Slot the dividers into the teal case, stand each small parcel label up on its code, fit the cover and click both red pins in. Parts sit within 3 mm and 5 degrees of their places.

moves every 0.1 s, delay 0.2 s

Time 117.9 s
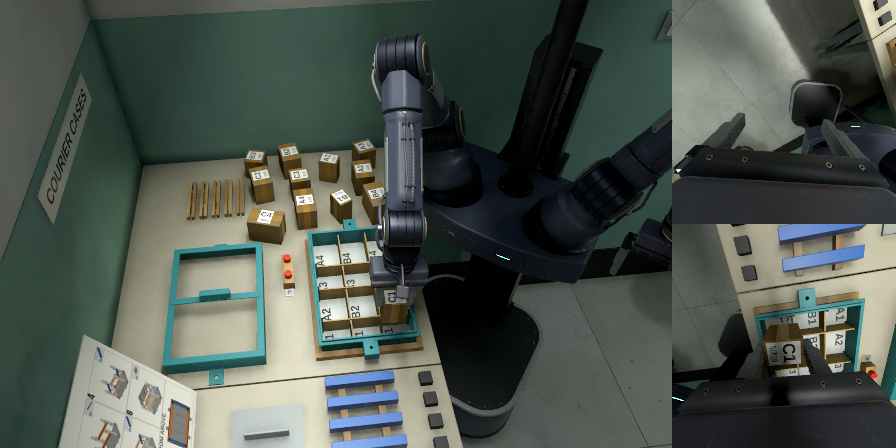C547 R530749422500600500401500490053e528642484 L639707403500600500416500555110e682635467

R501504501
hold
hold
hold
R500509502
R500520503
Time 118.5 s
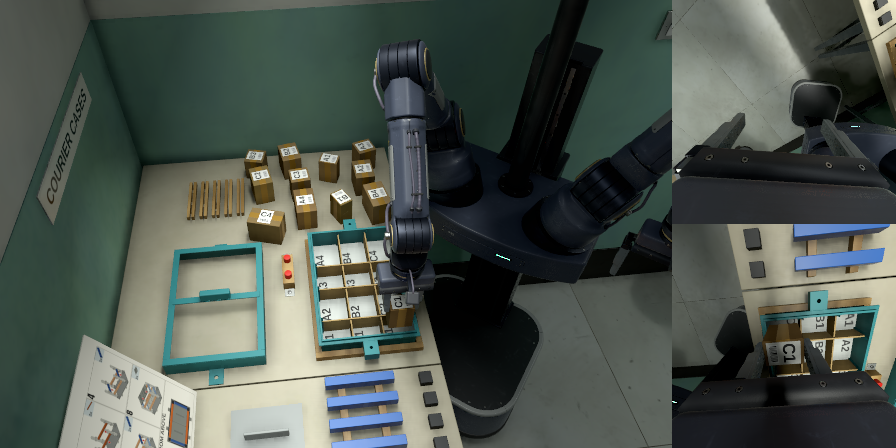C547 R531752422500600500401500489053e529643482 L639707403500600500416500555110e682635467

R500529503
R500531501
R501526501
R500516501499500500505
R500507501
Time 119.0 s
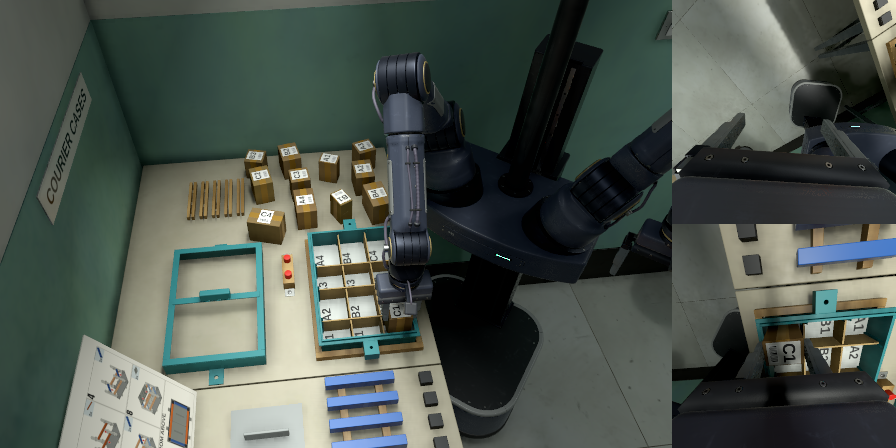C547 R531765422500600500401500489053e528649474 L639707403500600500416500555110e682635467

hold
hold
R500499501
hold
hold
R500491501
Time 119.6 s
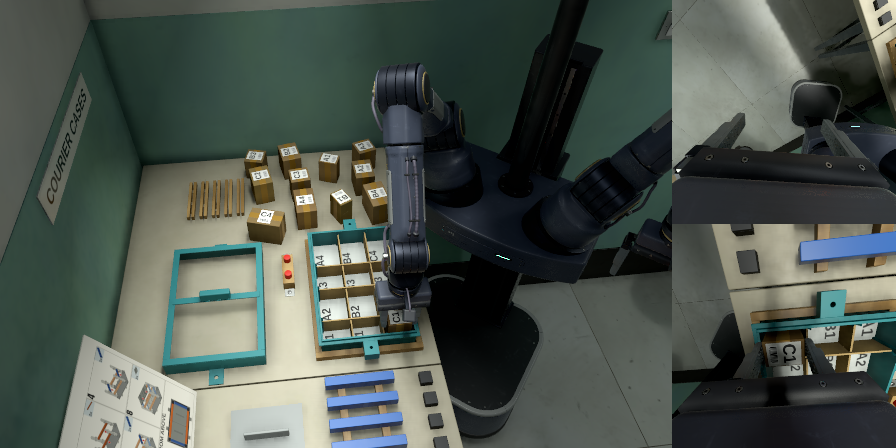C547 R531768422500600499401500489058e528649473 L639707403500600500416500555110e682635467

R500482502
R497473506
R493470514
R483477528
R474488543501499500520
